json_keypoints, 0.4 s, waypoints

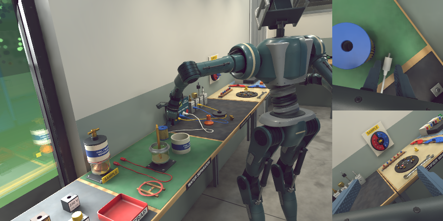R 279 -341 188, 96 26 -7, 22 -91 -34, 110. L 267 578 28, 8 33 -94, 97 -26 -1, 26. Base. Camera -983 988 567, 90 -30 -31, -34 -93 -10
{"right": {"points": [163.6, -372.3, 196.4, 264.7, -281.7, 210.0, 293.6, -400.5, 165.8]}, "left": {"points": [257.1, 538.0, 140.7, 289.3, 572.2, 27.9, 244.5, 584.1, 28.2]}, "base": [0.0, 0.0, 0.000]}

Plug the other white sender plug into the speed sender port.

{"right": {"points": [163.7, -372.5, 196.1, 264.8, -281.9, 209.8, 293.7, -400.6, 165.6]}, "left": {"points": [256.7, 542.9, 128.9, 288.8, 576.7, 15.9, 244.0, 588.5, 16.2]}, "base": [0.4, -0.5, 0.000]}
